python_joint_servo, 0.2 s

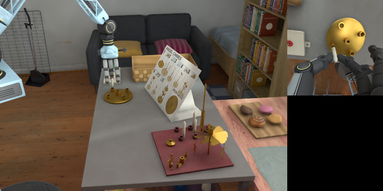R joints -17 43 -13 105 8 35 119, 703 62 128, -2 -7 -100, -48 -87 7, 7, tips 0 -16 175, 30 95 177, 0 14 177, -30 94 176. Torso joints 587. Camera -63 -1254 798, 53 70 -48, 79 -61 -2
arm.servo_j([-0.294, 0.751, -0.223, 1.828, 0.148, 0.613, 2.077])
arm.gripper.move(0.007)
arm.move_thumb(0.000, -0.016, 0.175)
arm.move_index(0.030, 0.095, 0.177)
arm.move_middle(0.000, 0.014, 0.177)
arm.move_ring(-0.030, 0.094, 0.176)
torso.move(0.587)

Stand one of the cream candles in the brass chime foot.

arm.servo_j([-0.294, 0.754, -0.222, 1.828, 0.149, 0.609, 2.077])
arm.gripper.move(0.000)
arm.move_thumb(0.000, -0.007, 0.171)
arm.move_index(0.030, 0.094, 0.177)
arm.move_middle(0.000, 0.000, 0.172)
arm.move_ring(-0.030, 0.094, 0.177)
